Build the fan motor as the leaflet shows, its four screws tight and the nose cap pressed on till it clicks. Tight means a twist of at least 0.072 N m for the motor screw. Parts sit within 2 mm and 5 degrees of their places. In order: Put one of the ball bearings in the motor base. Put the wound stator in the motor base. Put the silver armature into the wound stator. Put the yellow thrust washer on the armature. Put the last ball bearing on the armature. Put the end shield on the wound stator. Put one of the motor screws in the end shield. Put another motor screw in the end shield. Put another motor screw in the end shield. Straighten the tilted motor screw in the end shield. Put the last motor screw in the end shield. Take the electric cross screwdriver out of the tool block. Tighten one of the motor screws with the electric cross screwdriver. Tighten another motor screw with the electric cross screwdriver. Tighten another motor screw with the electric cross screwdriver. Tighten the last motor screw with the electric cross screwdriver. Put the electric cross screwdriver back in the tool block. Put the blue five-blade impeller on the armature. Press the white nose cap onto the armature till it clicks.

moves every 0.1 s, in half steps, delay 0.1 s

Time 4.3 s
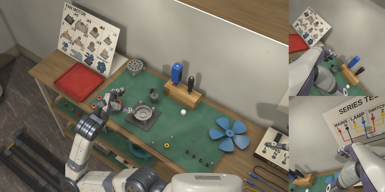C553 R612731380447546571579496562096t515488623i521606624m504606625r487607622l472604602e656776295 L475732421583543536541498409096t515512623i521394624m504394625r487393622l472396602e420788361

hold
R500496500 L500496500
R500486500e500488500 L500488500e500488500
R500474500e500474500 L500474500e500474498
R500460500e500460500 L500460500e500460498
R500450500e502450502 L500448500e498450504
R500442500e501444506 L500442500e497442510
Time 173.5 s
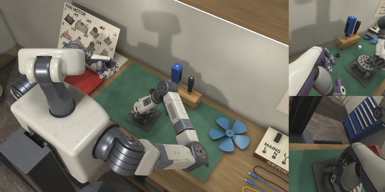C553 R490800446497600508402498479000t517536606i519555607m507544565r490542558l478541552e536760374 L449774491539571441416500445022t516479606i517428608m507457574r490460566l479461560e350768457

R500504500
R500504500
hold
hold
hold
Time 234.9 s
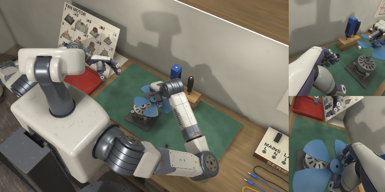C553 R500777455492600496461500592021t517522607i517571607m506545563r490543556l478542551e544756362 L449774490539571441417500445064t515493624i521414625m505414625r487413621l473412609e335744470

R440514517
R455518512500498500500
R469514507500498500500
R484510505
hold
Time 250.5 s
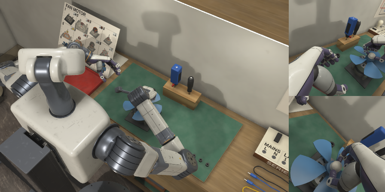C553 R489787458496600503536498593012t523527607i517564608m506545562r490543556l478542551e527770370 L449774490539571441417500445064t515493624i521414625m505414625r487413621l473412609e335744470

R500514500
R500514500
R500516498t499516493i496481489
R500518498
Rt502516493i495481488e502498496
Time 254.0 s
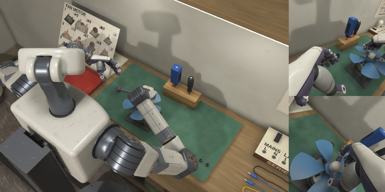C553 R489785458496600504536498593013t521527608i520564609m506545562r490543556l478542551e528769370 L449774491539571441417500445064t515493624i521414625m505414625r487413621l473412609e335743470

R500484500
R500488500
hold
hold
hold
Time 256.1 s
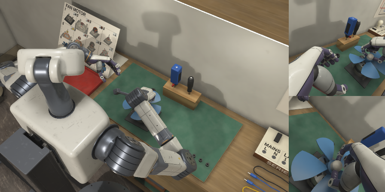C553 R489789458500600504537496593013t519527606i521565608m506545562r490543556l478542551e527770371 L449774490539571441417501445064t515493624i521414625m505414625r487413621l473412609e335743470

hold
R502510500
R502502500
R502498500
R502496500
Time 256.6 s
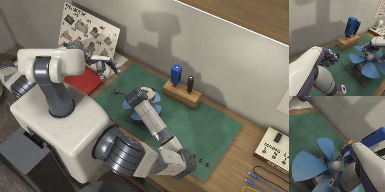C553 R489789458500600503536497593012t518528606i521565608m506545562r490543556l478542551e526770371 L449774490539571441417500445064t515493624i521414625m505414625r487413621l473412609e335744470

hold
R500496500500500500500
hold
hold
hold
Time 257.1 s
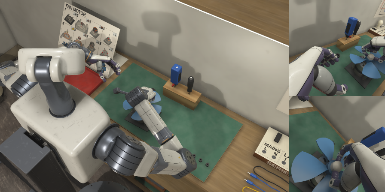C553 R489788458500600502536498593012t518528607i521565609m506545562r490543556l478542551e526770371 L449774491539571441417500445064t515493624i521414625m505414625r487413621l473412609e335743470

R500500500
R500502500
hold
hold
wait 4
R502504500
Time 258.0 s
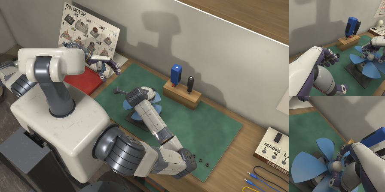C553 R489788458500600502536498593012t517528607i521565609m506545562r490543556l478542551e526770371 L449774490539571441417500445064t515493624i521414625m505414625r487413621l473412609e335743470

hold
hold
hold
hold
hold
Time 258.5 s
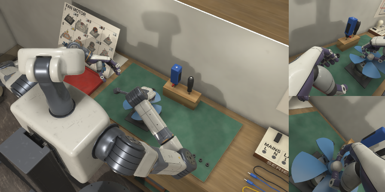C553 R489788458500600502536498593012t517528607i521565609m506545562r490543556l478542551e527770371 L449774490539571441417500445064t515493624i521414625m505414625r487413621l473412609e335743470

R500500500
R500498500e506496504
R500496500
hold
R500494500
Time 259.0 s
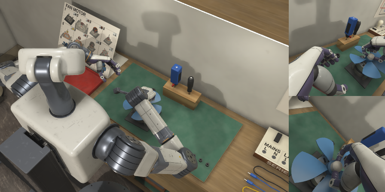C553 R489788458500600502536498593012t517528607i521565609m506545562r490543556l478542551e527769372 L449775491539571441417500445064t515493624i521414625m505414625r487413621l473412609e335744470

hold
hold
hold
R500500500
R500504500
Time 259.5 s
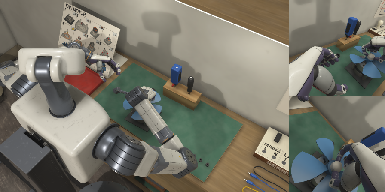C553 R489788458500600502536498593012t517527607i521564609m506545562r490543556l478542551e527769372 L449774491539571441417500445064t515493624i521414625m505414625r487413621l473412609e335744470

R500506498
hold
hold
R500504500
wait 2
Rt501509496i499490495
Rt500500499i500499500
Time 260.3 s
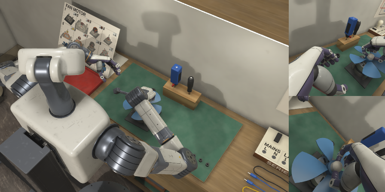C553 R489788458500600503536497593012t517528607i521565609m506545562r490543556l478542551e527769371 L449774490539571441417500445064t515493624i521414625m505414625r487413621l473412609e335744470

Rt500498500i500502500
Rt500495501i501504500
Rt499492501i499509499m500499503r500499502l500499501
Rt499493500i497508499m500499506r500498504l501498505
Rt499498499i497504499r500499503l500499504
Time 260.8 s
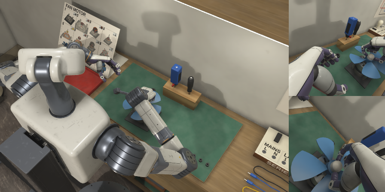C553 R489789458500600502536498593019t517523608i521569609m506545563r490543556l478542551e527769371 L449774491539571441417500445064t515493624i521414625m505414625r487413621l473412609e335744470

Rt500501499m500500506r500499506l501498506
Ri499498499m500500506
Ri499499500r500499505l501499504
R500490500t500501500m500500503r500500502
R500470500r500500502
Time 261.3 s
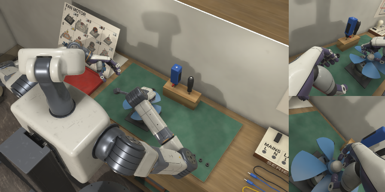C553 R489789458500600502536498593023t516521607i517573607m506544573r490541564l479539558e527769371 L449774491539571441417500445064t515493624i521414625m505414625r487413621l473412609e335744470

R506452497502500504500r500500501
R517444489503498510500
R536450477506498521500
R559462463509496531500
R574478452511496537500
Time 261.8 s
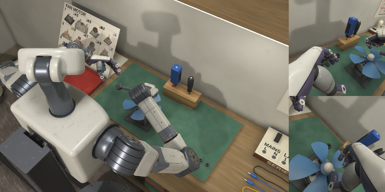C553 R492779456494600504536498593022t516521607i517573608m506544574r490540566l479539559e530767370 L449774491539571441417500445064t515493624i521414625m505414625r487413621l473412609e335744470

R581488446511496539500e549472368
R579494446513496539500
R581496446513496537500
R581498446513496537500
R581500446511496539500
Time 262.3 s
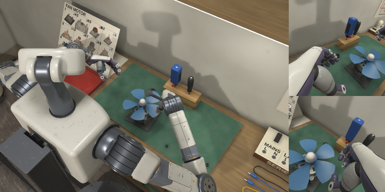C553 R509775445463592513533500595022t516521607i517573608m506544574r490540566l479539559e541760340 L449774491540571441417500445064t515493624i521414625m505414625r487413621l473412609e335744470

R578502450511496539500
R572504454511496535500
R561502461512496529500
R545502470508498523500
R528502480505498516500
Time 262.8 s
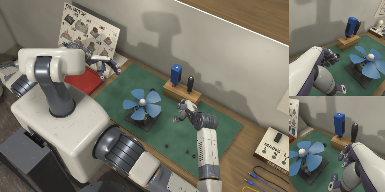C553 R526775433438576519529500596022t516521607i517573608m506544574r490540566l479539559e543750319 L449774490540571441417500445064t515493624i521414625m505414625r487413621l473412609e335744470

R513502491
hold
R500500500
hold
hold
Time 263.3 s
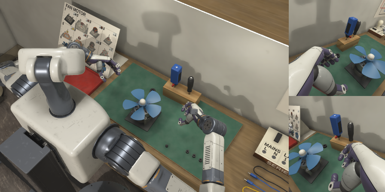C553 R530775431432571520529500596022t516521607i517573608m506544574r490540566l479539559e542749317 L449774491539571441417500445064t515493624i521414625m505414625r487413621l473412609e335744470

hold
hold
hold
hold
hold
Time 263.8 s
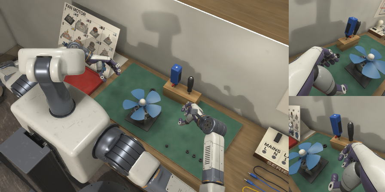C553 R530775430432571520529500596022t516521607i517573608m506544574r490540566l479539559e542749317 L449774491539571441417500445064t515493624i521414625m505414625r487413621l473412609e335744470

done
